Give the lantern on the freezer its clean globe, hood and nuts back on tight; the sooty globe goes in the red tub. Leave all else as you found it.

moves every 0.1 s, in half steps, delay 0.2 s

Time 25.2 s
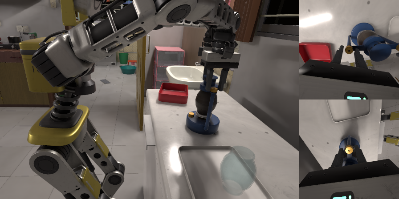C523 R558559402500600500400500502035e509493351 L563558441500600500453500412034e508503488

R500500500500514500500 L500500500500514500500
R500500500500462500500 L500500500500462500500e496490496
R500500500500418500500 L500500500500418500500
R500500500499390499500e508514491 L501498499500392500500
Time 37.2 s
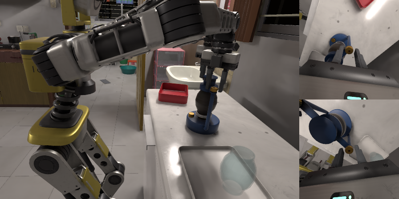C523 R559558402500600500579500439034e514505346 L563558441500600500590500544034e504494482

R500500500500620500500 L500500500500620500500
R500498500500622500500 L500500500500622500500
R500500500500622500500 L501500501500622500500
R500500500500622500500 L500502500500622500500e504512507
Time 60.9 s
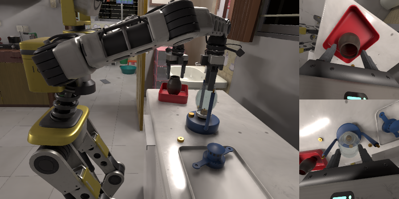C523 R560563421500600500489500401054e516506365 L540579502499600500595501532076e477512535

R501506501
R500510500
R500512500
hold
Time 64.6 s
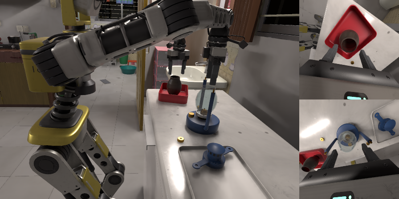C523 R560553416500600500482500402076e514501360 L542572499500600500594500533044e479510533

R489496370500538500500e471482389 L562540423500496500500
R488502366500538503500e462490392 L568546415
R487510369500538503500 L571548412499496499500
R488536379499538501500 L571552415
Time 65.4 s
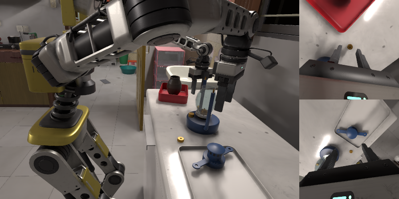C523 R555565368500600501433501426076e501503320 L567591468500600500592500538044e507518503

R499594496500534500500e513526502 L504534496
R499566499500524500500 L500514500
R500540500500516500500
R501518501 L501500501
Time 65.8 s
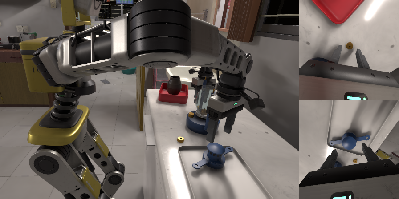C523 R555584366500600500418500442076e503509319 L569599466499600500592501539044e509523500

hold
hold
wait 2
R500508500
R499518499
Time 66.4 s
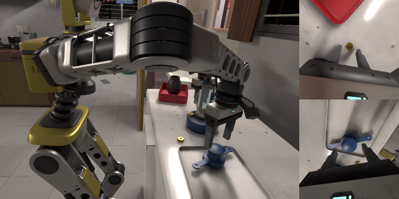C523 R555588366500600500416500446076e504511320 L569600466500600500592500539044e509523500

R499532499
R499540499
R499536499
R501524499
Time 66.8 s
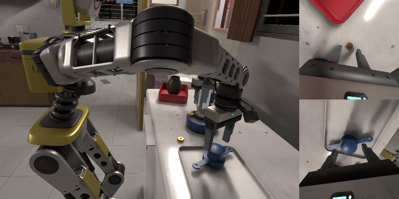C523 R555591366500600500416500446076e504512320 L569599466500600500592500539044e509523500

R500512500
hold
hold
R500500500499500499471
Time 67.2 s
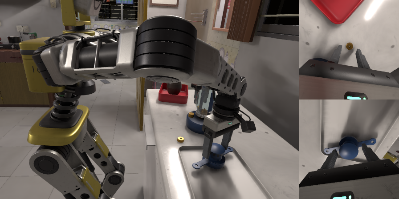C523 R555597366500600500416500446076e506515320 L569599466500600500592500539044e509523500

hold
hold
hold
hold
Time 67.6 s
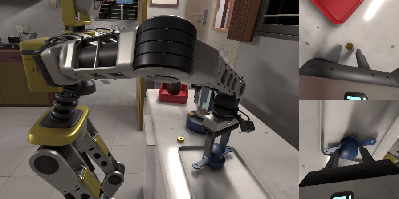C523 R555597366500600500416500446053e506515320 L569599466500600500592500539044e509523500

hold
R500488500
R500474500
R501448501500496500500
R500426500501490501500
R500400500501484501500
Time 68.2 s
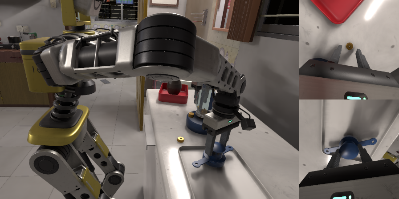C523 R555593366500600500416500446053e504513320 L569599466500600500592500539044e509523500

R500384500500476500500
R501374504500470500500e483454505
R501374510500468500500e486452515
R502382533500466500500e500454533
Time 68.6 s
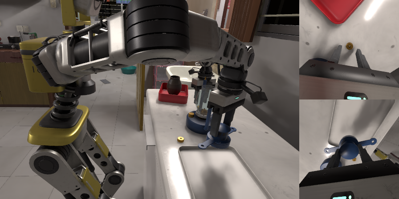C523 R555571366500600500424500434053e500504319 L569599466500600500592500539044e509523500

R507396558500466500500
R509424588500466500500
R511454611500466500500
R512478624500466500500
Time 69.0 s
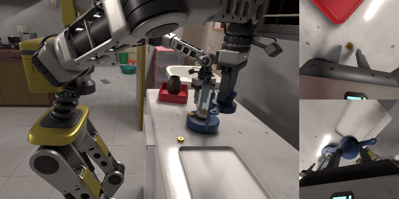C523 R556547375500600500443500418053e503496329 L569599466500600500592500539044e509523500

R511490627499468499500
R510496622499468499500
R511498617501466499500
R509500597501468499500
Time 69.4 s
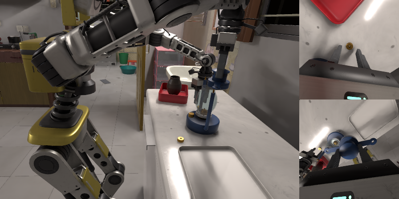C523 R558543398500600500462499407053e509495346 L569600466500600500592500539044e509523500

R506500573501472499500
R505508544500480500500
R503514521500488500500
R503512506
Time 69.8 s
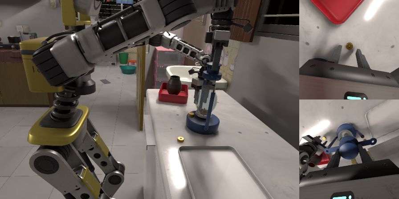C523 R560543419500600500485500401053e512498365 L569600466500600500592500539044e509523500

R500504500
hold
hold
hold
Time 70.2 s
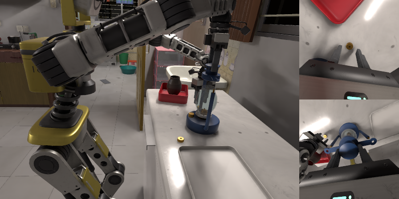C523 R560545422500600500490500400053e513499368 L569599466500600500592500539044e509523500

R500510500
R500522500
R500534500500498500500
R500538500
R500534500
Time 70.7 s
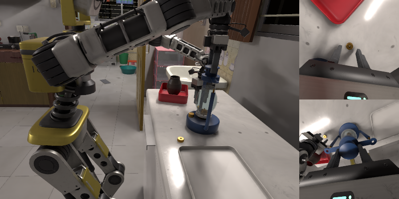C523 R560547422500600500490500400053e513500368 L569599466500600500592500539044e509523500

R500524500
R500518500
R500514500e499498499
R500508500
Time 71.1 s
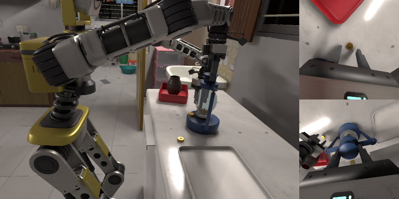C523 R560554422500600500491500400053e514503366 L569599466500600500592500539044e509523500

hold
hold
hold
R500502500500500500523
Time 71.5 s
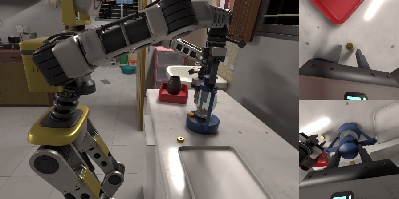C523 R560556422500600500491500400053e514502366 L569599466500600500592500539044e509523500

hold
R500500500
hold
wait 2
R500490500
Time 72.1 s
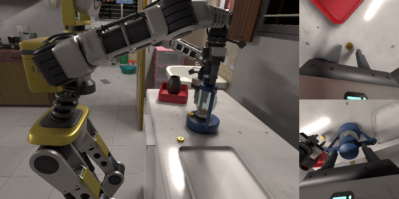C523 R560556422500600500491500400076e514502366 L569599466500600500592500539044e509523500

R499476499
R499456499
R495444494500500500468
R480456480
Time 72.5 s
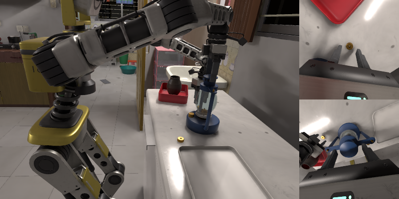C523 R560551421500600500491500400076e514501366 L569599466500600500592500539044e509523500

R465478461500502500500
R445498442
R430508425
R421522418500502500500
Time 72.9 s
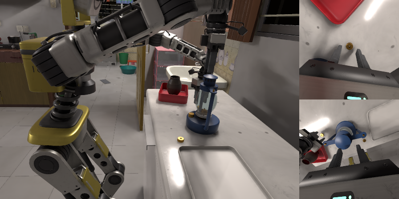C523 R555545416500600500490500400044e512497361 L569599466500600500592500539044e509523500

R421538418
R433566431500502503500
R450594448e486528437
R473614470
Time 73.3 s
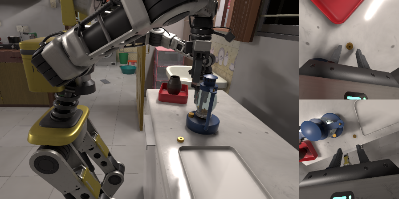C523 R537553398501600500489500401044e505496333 L569599466500600500592500539044e509523500

R489622488500502500500
R497624497500502500500
R497622500
R499606501500502500500
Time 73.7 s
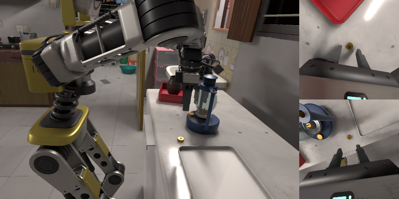C523 R533575394500600500488500401044e506502329 L569599466500600500592500539044e509523500

R500584500e518532514
R501556499
R500534500
R500516500
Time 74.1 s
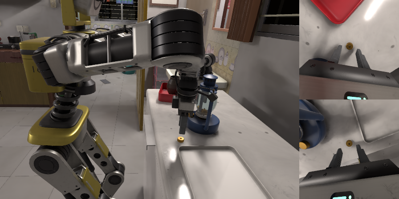C523 R533597394500600500487500401044e511513331 L569599466500600500592500539044e509523500

hold
hold
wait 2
R501514499 L500514500
R500528497 L501526501
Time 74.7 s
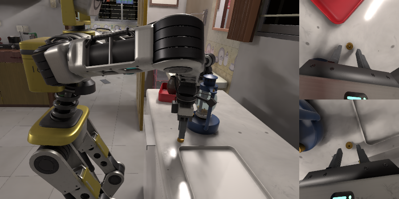C523 R533599394500600500487500401044e512514332 L569599466500600500592500539044e509523500

R500534497 L501534501
R500530500 L501530501
R500518500 L500520500
hold
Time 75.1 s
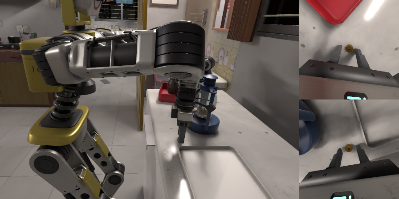C523 R533605393500600500487500401044e513516332 L569605466499600500592501539044e510526499

hold
R500500500500500500460 L501498501499498499460
R500500500500500500460 L501498501499498499460
R500500500500500500470 L500500500500500500460
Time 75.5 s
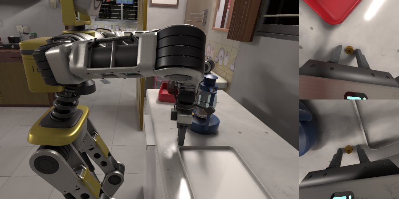C523 R533606393500600500487500401030e513518333 L569606466500600500592500540043e510527499

L499500499500500500490
L500500500500500500490
L500500503500500500490
hold
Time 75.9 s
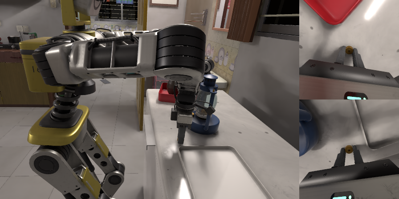C523 R533606393500600500487500401024e513518333 L569606466500600500592500540023e510527499

L499500499
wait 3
R500490500 L500490500
R500474500 L500474500
R500450500500492500500 L500450500
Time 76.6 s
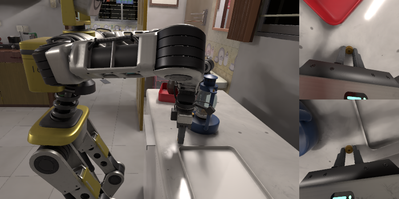C523 R533606393500600500487500401024e513518333 L569606466500600500592500540023e510527499

R501430501500482500500 L500428500500498500500e494456503
R507404505500466500500 L500404497500496500500
R515388505500454500500 L498386491501494501500
R529382509500448500500e486454505 L494380478501494501500
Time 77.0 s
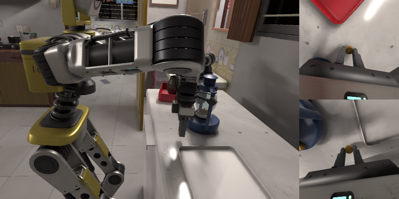C523 R533597393500600500493500400024e511513331 L569597466500600499592500540023e509521500

R540386515499446501500 L491382463500494500500
R556392520500446500500 L486390445500494500500
R567400524500446500500 L484400434500494500500
R568410522500446500500 L483412430500494500500
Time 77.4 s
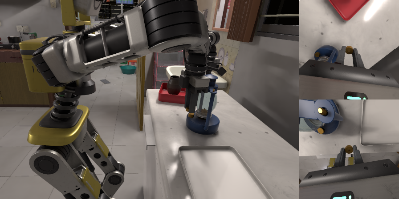C523 R540569396500600500534500406024e508503333 L568569460500600500589500545023e506506497

R561424523500446500500 L482426432500494500500
R549442518500446497500 L486444445500494500500
R536462513500450497500 L490462458500496500500
R524484508500462500500 L494486476499496501500
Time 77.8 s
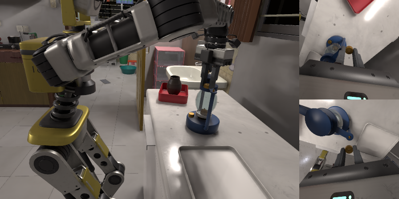C523 R554551401499600500567501426024e511501344 L564551446500600500587500549023e506499487

R514502504500476500500 L498502489
R506508500499488499500 L499508496
hold
L500500500
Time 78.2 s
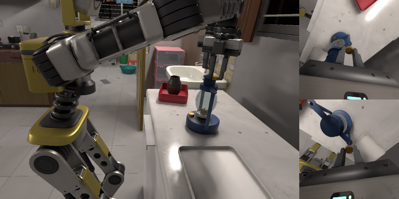C523 R558548402500600500583500444024e512501347 L563548441500600500586500551023e506498485

hold
hold
hold
R501512501 L500512500
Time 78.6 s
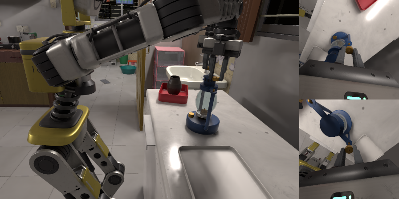C523 R558549402500600499584499445024e512502347 L563549441500600499586500551023e506498485

R501526501 L500526500
R500538500 L501538501
R500538500 L501540501
R500532500 L499532501
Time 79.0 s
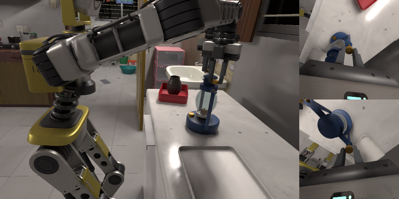C523 R558553402500600499584500445024e513504346 L563553441500600500586500551023e507500486

R500520500 L499520501
R500510500 L500510500
hold
R500502500
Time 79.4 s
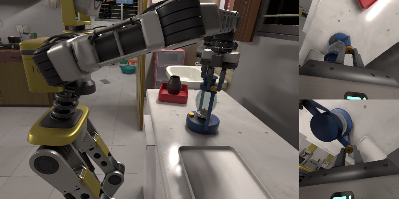C523 R558558402500600500584500445024e514506345 L563558441500600500586500551023e507502487

hold
R500502500500504500500 L500502500500504500500
R500502500500524500500 L500502500500524500500
R500502500500552500500e496488501 L500502500500552500500
R500502500500584500500 L500502500500584500500
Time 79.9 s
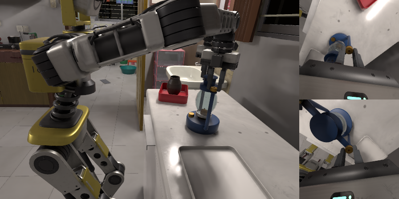C523 R558558402500600500582500443024e514506345 L563558441500600500588500548023e507502487

R500502500500608500500 L500502500500608500500
R500502500500618500500 L501502501500620500500
R500502500500622500500 L501502501500622500500
R501502499500622500500e491478508 L501502501500622500500
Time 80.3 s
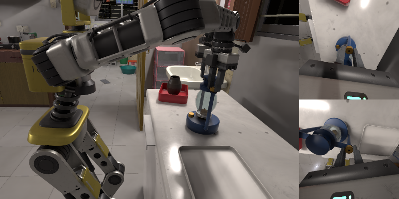C523 R558558402500600500520500402024e513502346 L563558441500600500597500474023e508505488

R501502499500622500500 L503502500500622500500
R501502499500622500500 L503502500500622500500
R500502497500622500500 L503502500499622499500
R500502497500622500500 L500502500499622499500e501504504
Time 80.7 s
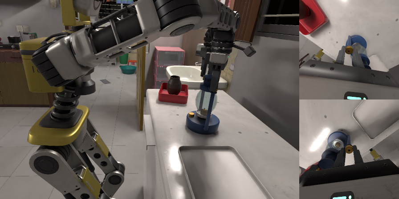C523 R558558402500600500445500417024e511499348 L563558441499600500550500413023e509507488

R500502497500622500500 L500502500500622500500
R500502497500622500500 L500502500500622500500
R500502497500620500500 L500502500500618500500
R499500499500598500500e489478512 L500502500500598500500
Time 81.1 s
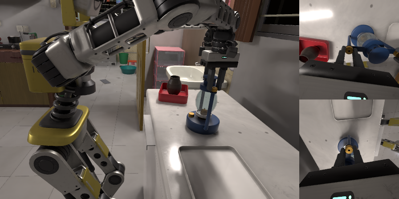C523 R558558402500600500400500502024e509495350 L563558441500600500454500411023e510509489

R499502499500566500510 L500502500500566500511
R499502499500514500500 L500502500500514500500
R500498500500462500500 L500500500500462500500
R500498500500418500500 L500498500500418500500
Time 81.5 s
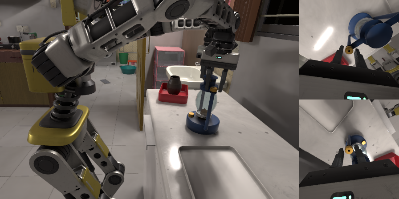C523 R558559402500600500412500547034e508492351 L563559441500600500419500442034e510511489

R500500500500392500500 L500498500500392500500
R500500500500380500500 L500500500500380500500
R500500500500378500500 L500500500500378500500
R500500500500378500500 L500500500500378500500
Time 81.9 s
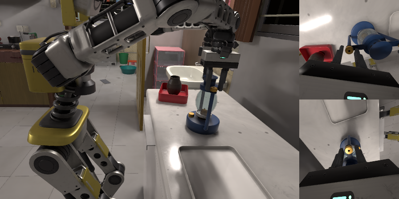C523 R558558402500600500403500478034e510496349 L563558441500600500477500403034e510509489

R500500500500378500500e507514493 L500500500500378500500e495482497
R501500499501378499500 L500500500500378500500
R500500500501378499500 L500498500500378500500
R500502500500378500500 L500500500500378500500
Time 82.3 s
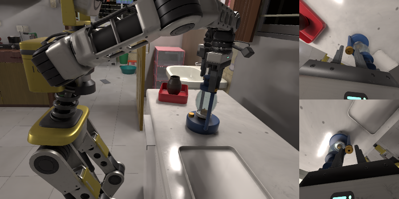C523 R558558402499600500447500415034e511499348 L563558441500600500552500415034e509507489

R501500501499378499500 L500500500500378500500
R500500500500378500500 L500500500500378500500
R500500500500382500500 L499500499500382500500
R500500500500404500500e501508499 L500500500500404500500
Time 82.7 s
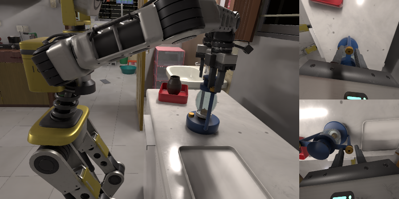C523 R558558402500600500533500406034e513503346 L563558441500600500599500488034e508504488

R500500500500434500466 L500500500500434500466
R500500500500486500500 L500500500500486500500
R500500500500538500500 L500498500500538500500
R500500500500582500500 L500498500500582500500
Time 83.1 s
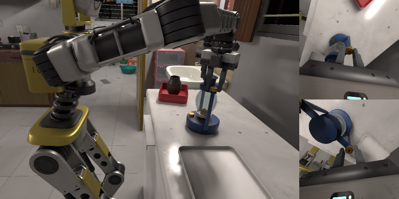C523 R558558402500600500581500441023e514505346 L563558441500600500589500546023e507503488

R500500500500608500500 L500498500500608500500
R500500500500620500500e493480504 L500498500500620500500e503508500
R500500500500622500500 L500498500500622500500
R500500500500622500500 L499498499500622500500
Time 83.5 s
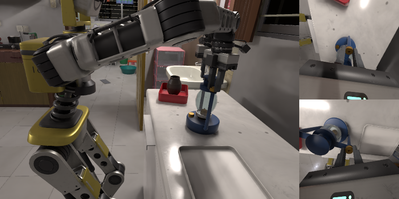C523 R558558402500600500520500402023e513502346 L563559441500600500597500474023e508505488

R500500500500622500500 L499498499500622500500
R500500500500622500500 L499498499500622500500
R500500500500622500500 L500498500500622500500
R500500500500622500500e489474512 L499498501500622500500
